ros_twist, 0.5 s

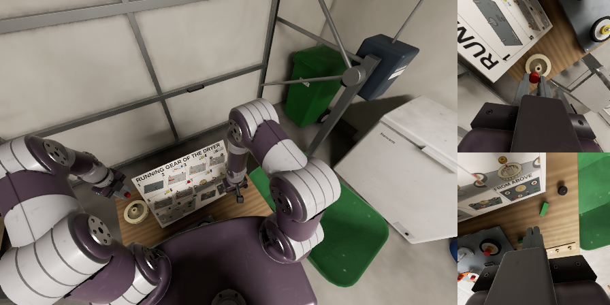R 312 -121 135, 0 0 -100, 13 -99 0, 2. L 387 330 214, -5 -9 -100, -82 57 -1, 20. Base. Camera 12 -17 895, 56 -15 -82, -25 -97 0

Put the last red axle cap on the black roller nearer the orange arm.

right_twist: {linear: {x: 0.001, y: 0.000, z: 0.000}, angular: {x: 0.00, y: 0.00, z: 0.00}}
right_gripper: {position: 0.006}
left_twist: {linear: {x: -0.144, y: -0.079, z: -0.034}, angular: {x: 0.00, y: 0.00, z: 0.60}}
left_gripper: {position: 0.000}
cmd_vel: {linear: {x: 0.000, y: 0.000}, angular: {z: 0.000}}
